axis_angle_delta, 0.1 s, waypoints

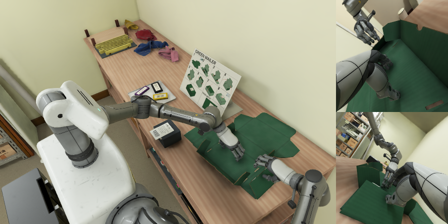R 629 -169 79, 3 60 -80, 3 80 60, 40, tips 14 24 134, 24 79 135, 6 81 135, -11 82 131. L 643 16 17, 18 -1 -98, -2 100 -2, 80, tips 11 -4 133, 25 -103 134, 7 -96 135, -11 -97 131. Base. Camera 47 -455 1016, 37 64 -68, 79 -60 -13

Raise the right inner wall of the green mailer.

right position: 0.2 -6.1 1.7; rotation: 0.67 0.72 0.17 0.3; gripper: 4.6; thumb: 0.0 -0.4 0.0; index: 0.0 0.3 0.0; middle: 0.0 0.0 0.1; ring: 0.0 0.0 0.0
left position: 0.0 0.4 -1.9; rotation: 0.98 0.05 0.21 1.8; gripper: 6.5; thumb: 0.0 -0.3 0.1; index: -0.1 0.7 0.1; middle: 0.0 0.0 0.0; ring: 0.0 0.0 0.0
base: 0.0 0.0 0.0
